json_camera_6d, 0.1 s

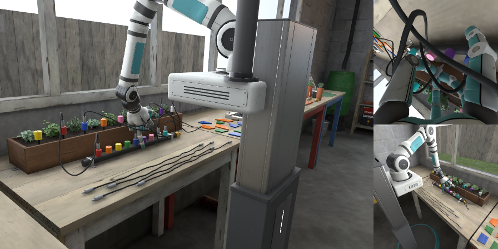R -199 24 1309, 17 61 77, -94 -13 32, 10, tips 0 -12 132, 89 -29 145, 6 12 134, -7 11 133, -89 -29 145. Base. Camera 455, 5 -97 -25
{"arm": {"position": [-0.199, 0.024, 1.309], "rotation": [-0.298, 0.780, -0.551, -0.938, -0.134, 0.318], "gripper": 0.010, "thumb": [0.000, -0.012, 0.132], "index": [0.089, -0.029, 0.145], "middle": [0.006, 0.012, 0.134], "ring": [-0.007, 0.011, 0.133], "little": [-0.089, -0.029, 0.145]}, "base": [0.000, 0.000, 0.000]}

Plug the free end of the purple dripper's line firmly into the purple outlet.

{"arm": {"position": [-0.199, 0.024, 1.310], "rotation": [-0.297, 0.780, -0.551, -0.939, -0.134, 0.316], "gripper": 0.000, "thumb": [0.000, -0.007, 0.129], "index": [0.089, -0.029, 0.145], "middle": [0.004, 0.006, 0.130], "ring": [-0.005, 0.006, 0.129], "little": [-0.090, -0.029, 0.145]}, "base": [0.000, 0.000, 0.000]}
